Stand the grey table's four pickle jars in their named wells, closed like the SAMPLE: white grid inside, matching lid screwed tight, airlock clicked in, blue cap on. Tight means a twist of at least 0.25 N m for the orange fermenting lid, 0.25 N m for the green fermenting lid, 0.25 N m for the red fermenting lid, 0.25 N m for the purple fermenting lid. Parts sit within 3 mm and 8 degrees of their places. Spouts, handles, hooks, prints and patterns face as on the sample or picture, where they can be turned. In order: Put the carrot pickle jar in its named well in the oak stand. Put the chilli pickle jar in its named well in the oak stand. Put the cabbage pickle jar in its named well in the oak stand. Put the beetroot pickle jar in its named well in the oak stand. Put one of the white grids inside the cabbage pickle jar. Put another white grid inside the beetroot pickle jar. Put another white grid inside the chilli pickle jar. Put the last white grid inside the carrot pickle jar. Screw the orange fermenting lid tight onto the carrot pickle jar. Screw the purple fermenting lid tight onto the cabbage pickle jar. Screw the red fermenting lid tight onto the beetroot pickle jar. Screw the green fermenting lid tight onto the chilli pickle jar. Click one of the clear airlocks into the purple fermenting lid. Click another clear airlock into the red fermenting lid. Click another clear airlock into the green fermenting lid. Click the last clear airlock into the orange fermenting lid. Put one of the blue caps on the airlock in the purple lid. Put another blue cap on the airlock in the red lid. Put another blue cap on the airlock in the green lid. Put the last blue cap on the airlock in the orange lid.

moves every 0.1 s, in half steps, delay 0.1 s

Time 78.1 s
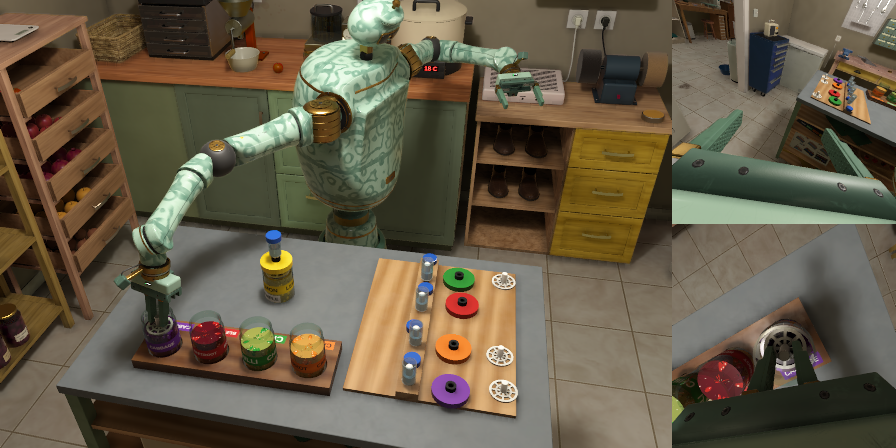C535 R387755512492598481411502546024e418688588 L643716713514534407401500485110e576701807

R500470500
R506464501
R532466507
R560472516
R586482523503500500500
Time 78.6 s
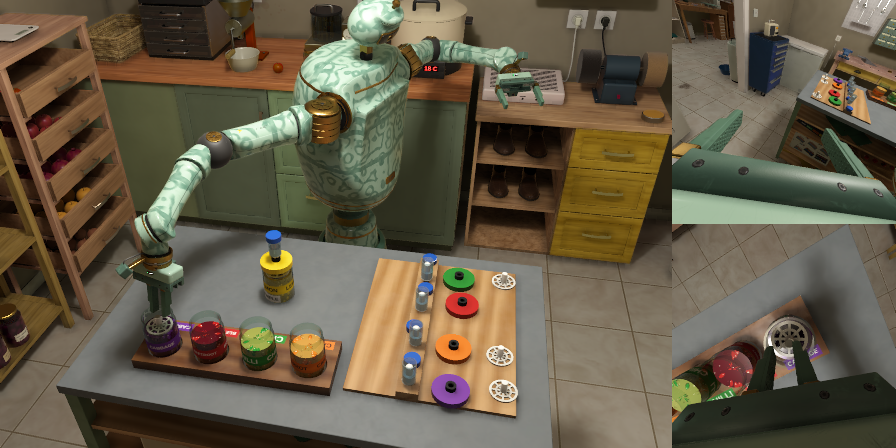C535 R393747513492598481411502546024e415682593 L643716713514534407401500485110e576701807

R602492527504502499503
R612498530
R611500531503502497500
R612498530e501476507
R611498528503500497500e504482499
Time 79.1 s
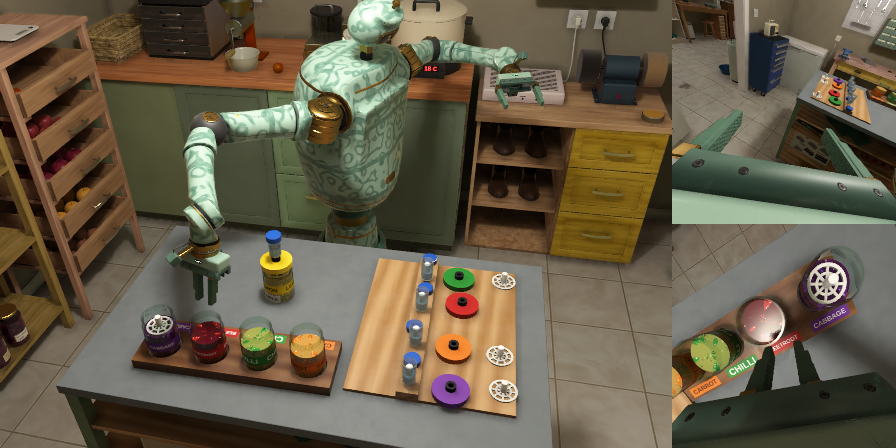C535 R424746522492598484412500548027e413673599 L643716713514534407401500485110e576701807

R612500530505500496500
R613500531505502496503
R615500530
R612500530504500499500
R612502530504500499500
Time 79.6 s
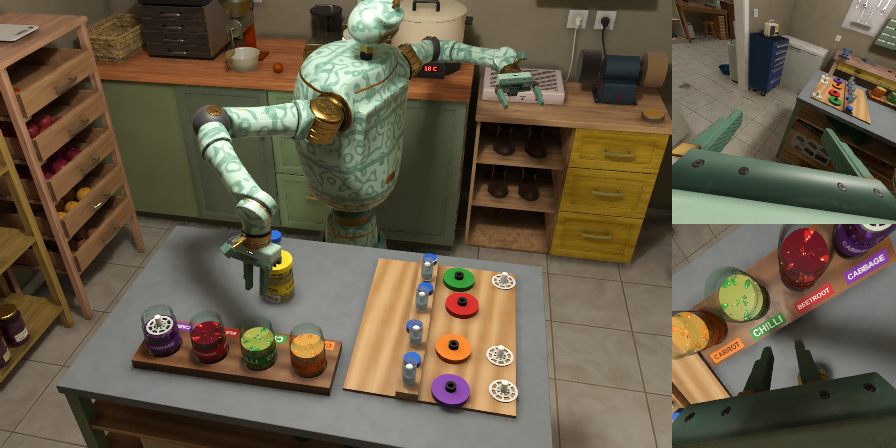C535 R450745529492599486412500548030e417668594 L643716713514534407401500485110e576701807

R612502530503502497500e527502460
R609504529503502497500e529514456
R611506528505502496500
R611508528
R609508529503500497500
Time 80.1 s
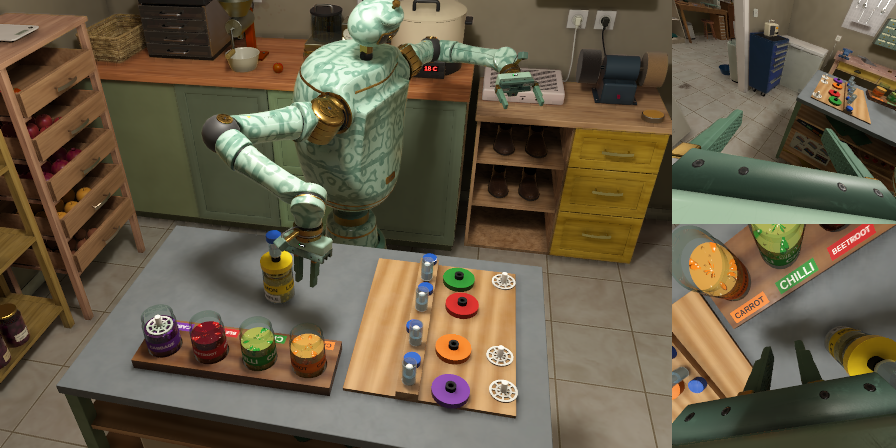C535 R479746536493599489413499549030e426671581 L643716713514534407401500485110e576702807

R609508529503500497500
R611510531502502496503
R609510529502502496500
R608510528503502497500
R611510528
